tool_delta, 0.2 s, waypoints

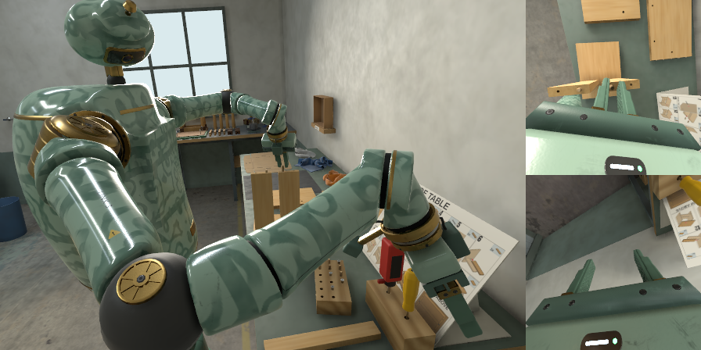R 246 317 327, 49 87 -9, 17 0 99, 70. L 53 310 1022, 12 91 41, 96 0 -29, 15. Base. Camera 1443, -2 32 95, 100 7 0

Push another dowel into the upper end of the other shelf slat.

R500500500500501500500 L508500486500498500501 B500500500
